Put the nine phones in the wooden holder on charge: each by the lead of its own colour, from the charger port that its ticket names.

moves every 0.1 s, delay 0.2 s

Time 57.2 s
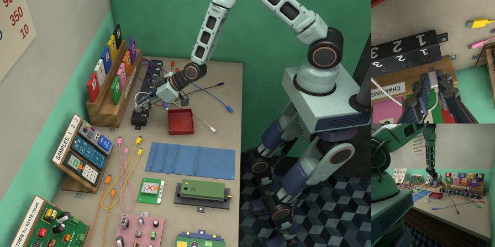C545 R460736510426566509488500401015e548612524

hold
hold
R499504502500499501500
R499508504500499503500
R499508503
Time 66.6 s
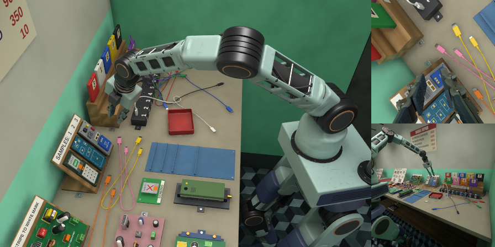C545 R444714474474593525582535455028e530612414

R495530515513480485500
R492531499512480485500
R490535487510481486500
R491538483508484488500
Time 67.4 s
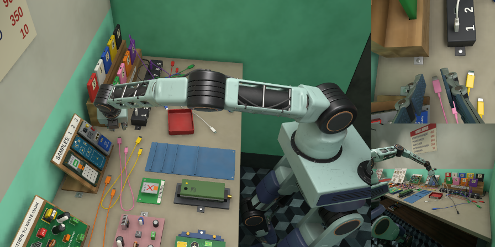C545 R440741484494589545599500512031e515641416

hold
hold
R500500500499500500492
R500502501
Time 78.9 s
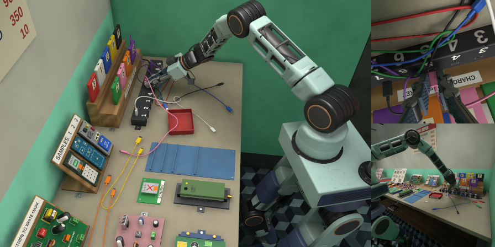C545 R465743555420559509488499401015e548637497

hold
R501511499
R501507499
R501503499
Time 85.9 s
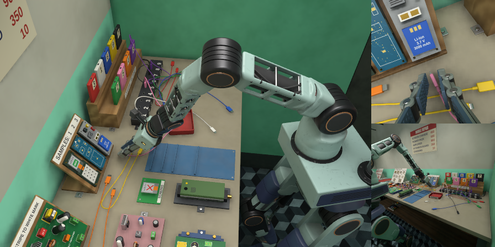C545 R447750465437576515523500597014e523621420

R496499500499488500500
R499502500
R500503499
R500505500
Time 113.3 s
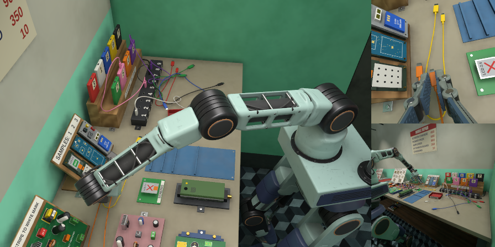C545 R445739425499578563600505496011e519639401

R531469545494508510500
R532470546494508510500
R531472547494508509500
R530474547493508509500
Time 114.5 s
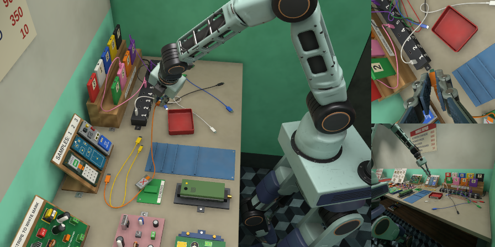C545 R481703481480589541581538456011e561585433

R518489557488514508500
R514491557487514508500
R508494554488514507500
R503496549489514507500
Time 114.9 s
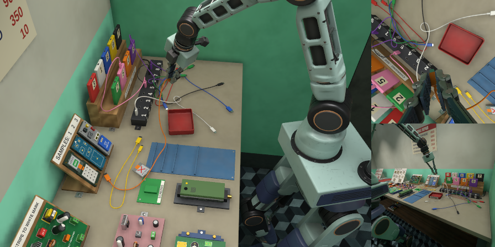C545 R492696507477593528563537432011e569583446

R497498545490514508500
R492498543490513509500
R485499541491513510500
R479500538492513512500
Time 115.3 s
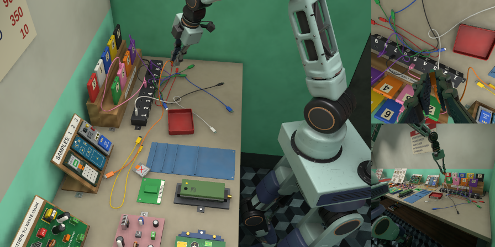C545 R493694529471594517543529415011e567588461

R473501535493512513500
R470502532493512514500
R466503529493511515500
R464503526494510515500
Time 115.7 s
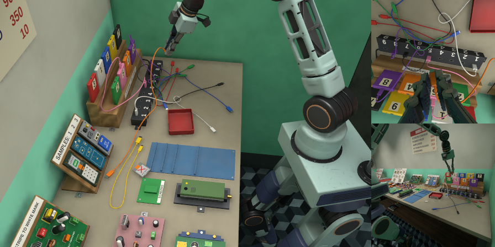C545 R487694544460591511525523406011e564597475

R462504523494510515500
R461505521494509515500
R460507520495509515500
R460510518495508515500
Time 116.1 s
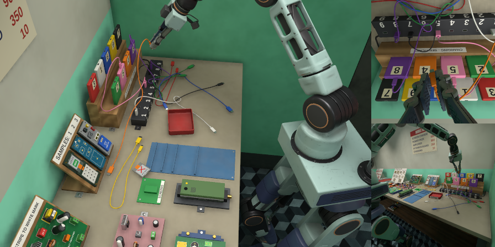C545 R470695558442581510503514401011e562608486

R461515515494507513500
R465520512494506511500
R474522507497503507500
R484519502499502503500
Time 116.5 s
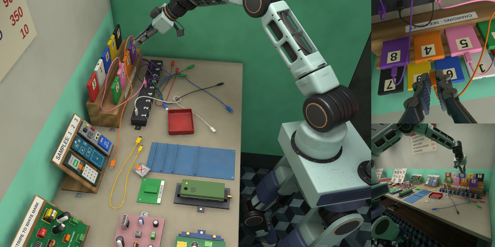C545 R454699566428568510490504401011e558622496

R492511499
hold
hold
hold
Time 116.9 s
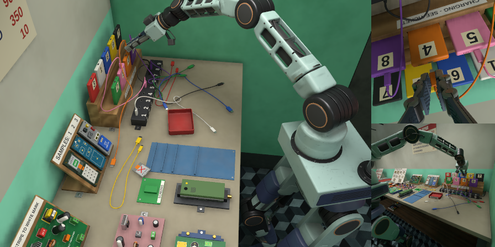C545 R446707569424564511486500401011e554632500

R498504501499498498500
R497507501498497497500
R497508500
R499505500500500499500
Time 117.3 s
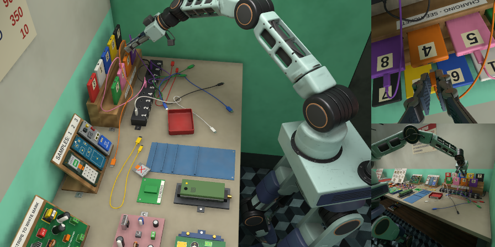C545 R446707568424564511486500401011e553633500

R500503500
R500504500
R501506500
R501507500
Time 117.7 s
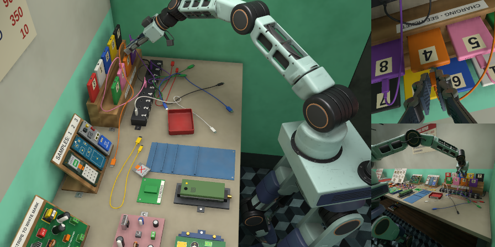C545 R445710569426567508488499401011e552637500

R501511500
R501514500
R502516500
R501518499
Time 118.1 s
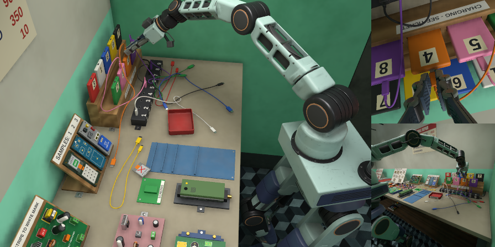C545 R445711569425566508488499401011e552637500

R501519499
R501519499
R501519499
hold
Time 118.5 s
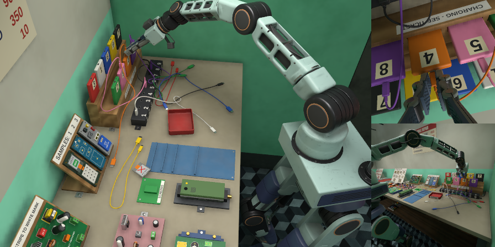C545 R445711569424564509488499401011e553638501

R501511499
R501507499
R500503499
R499501500
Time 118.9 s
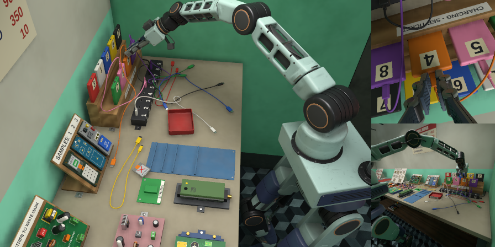C545 R445712569424565509488499401011e553638501

R499499500
hold
hold
hold
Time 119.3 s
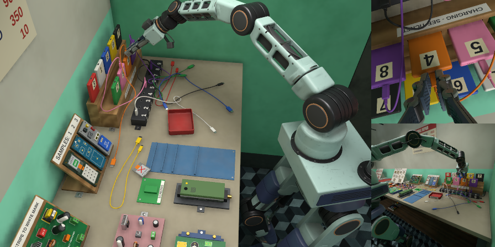C545 R445712569426567508488499401011e552638500

R500499499499500500510
hold
R500499500
hold
R501499500
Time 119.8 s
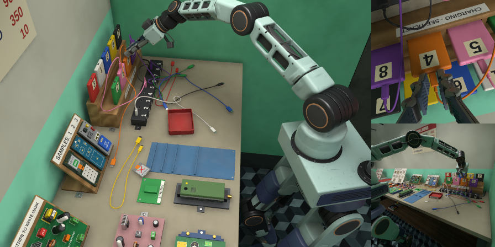C545 R445712569426567508488498401021e552638500

R508491499501499500500
R517482496503497498500
R525478487508491493500
R527481475512485488505
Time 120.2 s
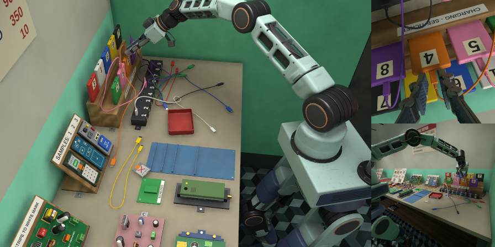C545 R447709568426567508489499401022e553636500

R525489460515478482500
R522498447517472478507
R516505440517468477500e483472462
R511509437516466477505
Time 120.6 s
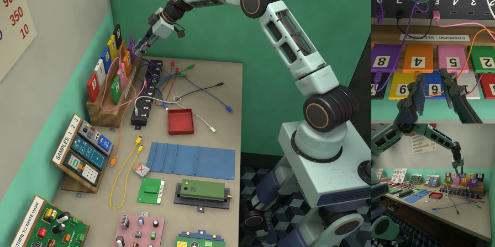C545 R458703555439579504516518403028e556619493

R503511436515465477500
R497513436514465478505
R492515437512465479500
R489516436511465480505
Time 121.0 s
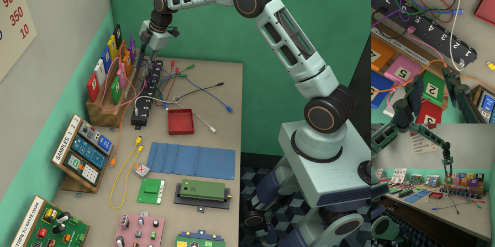C545 R461706528466594501567525430038e549609477

R488518438509466483500
R490519438507466485504
R494520440505467487500
R498523439503466489500
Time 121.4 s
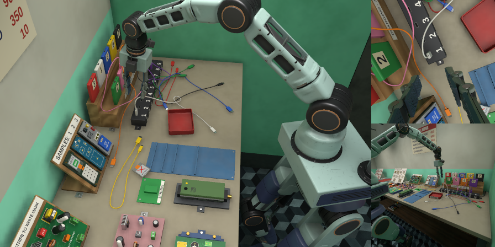C545 R457713504489599505595512471047e537611463

R503524440501466491500
R508525441500467493500
R511528441499467494500
R512530445498468495503
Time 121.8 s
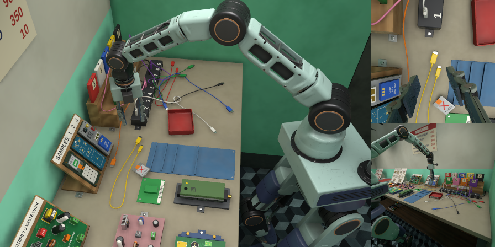C545 R456724475503600509596494528051e530614452

R512533452497471495500
R511534461497475496500
R507531476498484498500
R503525490499492499500
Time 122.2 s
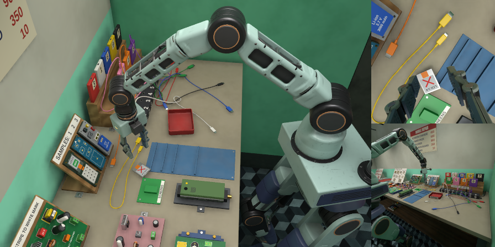C545 R461737453507599509573489567054e528615446

R501514498
hold
hold
hold
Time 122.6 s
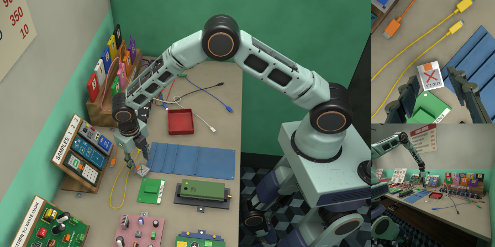C545 R462746448507599509565489576054e524620444

hold
R499502500
R498504500
R497506500
R497505500500501500500
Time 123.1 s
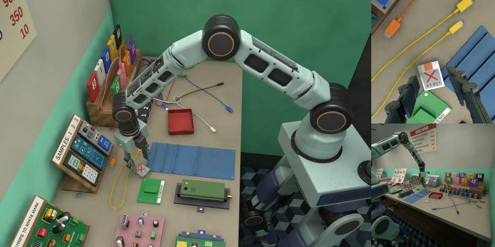C545 R462746448507599509565489575054e524620445

R499505500
R500506500
R500506500
R500505500
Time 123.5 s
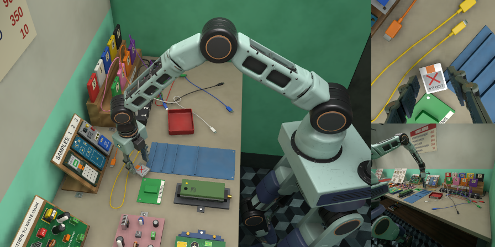C545 R461748448507599508566489575054e523622445

R500506500
R500506500
R500506500
R500506500
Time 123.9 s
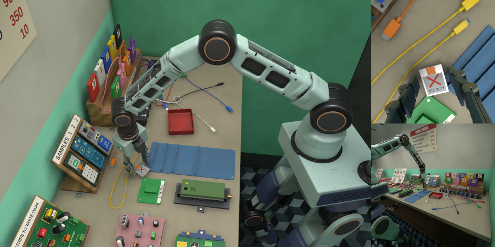C545 R461750448507599508566489575054e522623445

R500506500
R500500500
hold
hold
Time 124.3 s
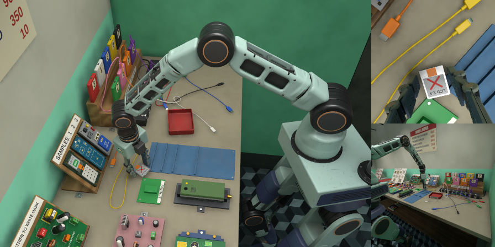C545 R461753448507599508565489575053e522625445

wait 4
R500501500
R500501500500500500484
hold
hold
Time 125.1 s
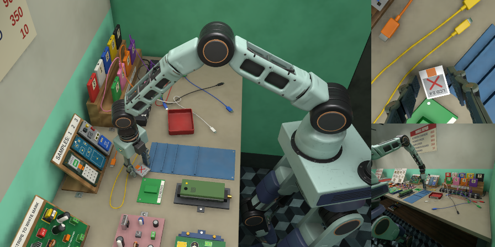C545 R461753448507599508566489575054e522625445

R500501500
R500500500
R500497500
R500492500
R500486500
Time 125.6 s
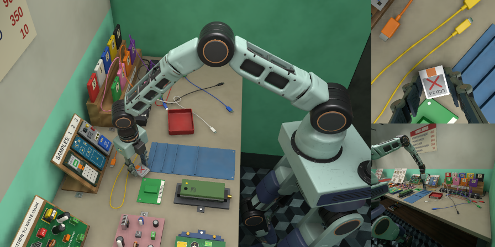C545 R461753448507599508566489575041e522625445

R500484500
R500489500
hold
hold
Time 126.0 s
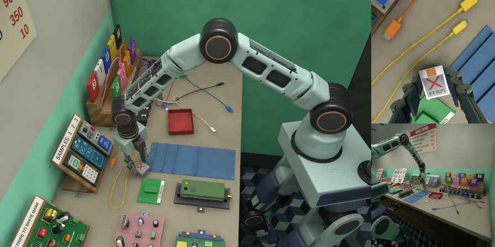C545 R461748448507599508566489575041e523621445

hold
hold
R501496499500507500500
R502493497501515501500
R505493494503526502500
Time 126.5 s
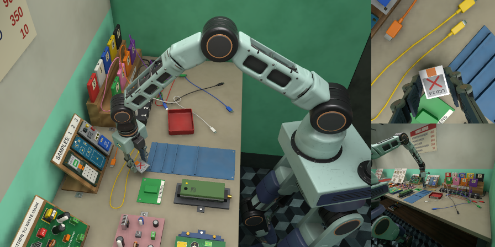C545 R461747448507599508566489575041e524621445

R507495491504535503500
R507496490503536503500
R507497491503531502500
R506497492503529501500
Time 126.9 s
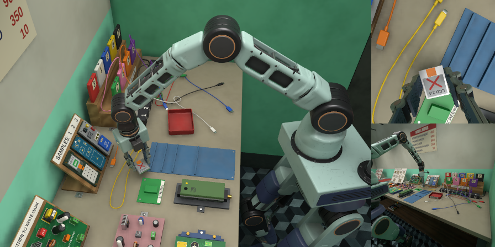C545 R463744446508599509588489546041e525618440

R506498491503529501500
R505498491503529502500
R504499491502529502500
R503499491502529502500
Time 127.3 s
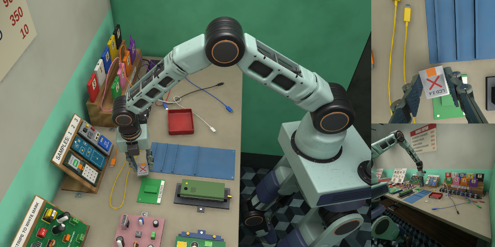C545 R466743442510599509600490501041e525616433

R503499491502529501500
R504499490502529501500
R504500490503529502500
R504501491503529502500
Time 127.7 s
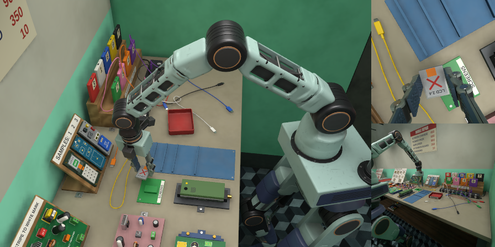C545 R468743438511599508591493458041e526615428

R504501490502530503500
R507503487502540504500e505497480
R510504484503550505500
R510506484503548505500
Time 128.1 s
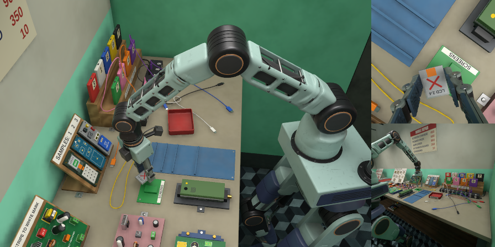C545 R469743433512599507564498423041e526615422

R508507488502539505500
R505509493501527503500
R503510496500517501500
R501507498500508500500
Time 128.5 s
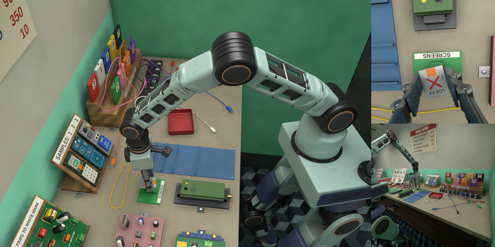C545 R473745428509600504508504400041e529614413

hold
R500499500500500501500
hold
R500500500
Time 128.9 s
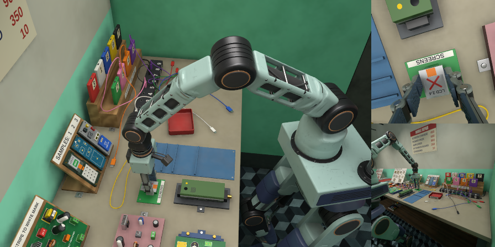C545 R474748426508600503486504401041e528615411

hold
R501503500
R501505500
R501505500
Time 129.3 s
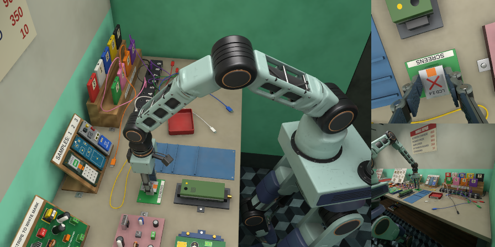C545 R474748426507600503486504401041e528615411

R501505500
R501505500
R501505500
R500500500
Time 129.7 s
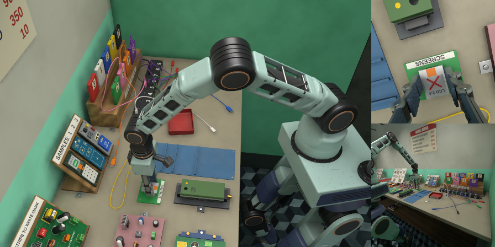C545 R474750426507600503486504401041e528616411

hold
hold
hold
hold
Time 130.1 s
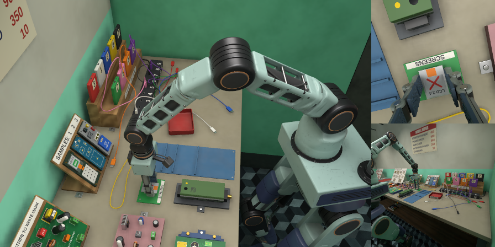C545 R474750426507600503486504401041e528616411

hold
hold
R500501500500500500512
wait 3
R500498500
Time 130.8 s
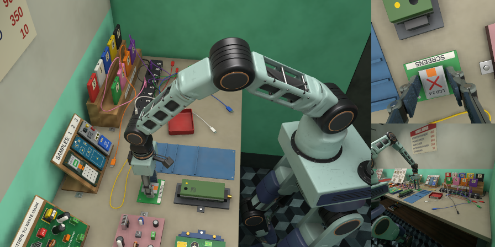C545 R474751426507600503486504401053e527616411

R500488501500502500500
R500477502499504501500
R500475506498509502500
R499482512496517504490
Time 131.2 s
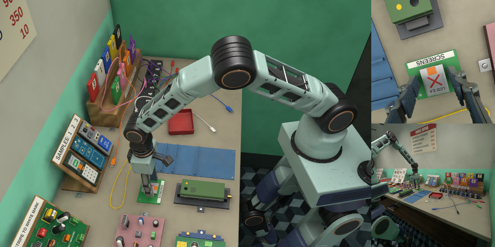C545 R474747426507600503484504401053e528615411

R494493520494527504500
R489501528492535504483
R479501530489541500500
R471496528486544496494
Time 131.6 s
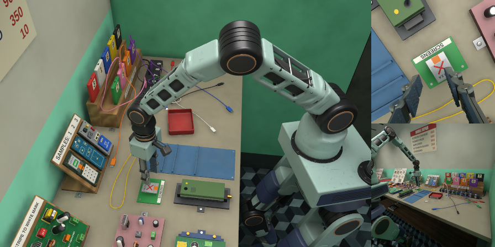C545 R473741433501600495454496411040e532609416

R466492525484544494500
R464490523483543493495
R465491522481540494500
R467494521480539496500
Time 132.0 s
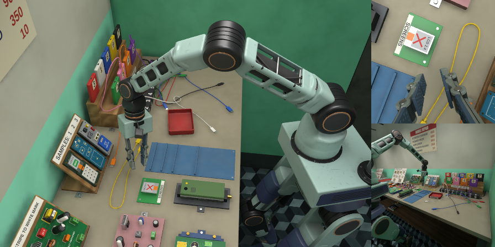C545 R462740443498597477413487452029e525616429

R472499520479535498500
R476503518479531500500
R482510515481525501500
R488515510486518501500
